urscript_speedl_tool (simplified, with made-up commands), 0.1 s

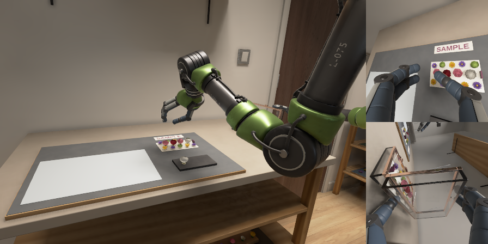R 457 258 1011, -99 -11 7, 11 -99 7, 104, tips 0 -61 145, 12 59 147, -12 60 147. L -36 206 751, -56 72 40, 82 44 35, 26, tips 0 22 145, 12 -21 147, -12 -21 146. Base. Camera 337, 1 28 96, 100 -4 0

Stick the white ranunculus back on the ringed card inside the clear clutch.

right: speedl(in_tool([0.000, 0.000, 0.000, 0.00, 0.00, 0.00]), a=5)
right: rq_move(75)
right: set_thumb([0.000, 0.000, 0.000])
right: set_index([0.000, 0.000, 0.000])
right: set_middle([0.000, 0.000, 0.000])
left: speedl(in_tool([-0.175, -0.023, -0.015, -0.13, -0.75, -1.02]), a=5)
left: rq_move(203)
left: set_thumb([0.000, 0.000, 0.000])
left: set_index([0.000, 0.000, 0.000])
left: set_middle([0.000, 0.000, 0.000])
set_base([0.000, 0.000, 0.00])
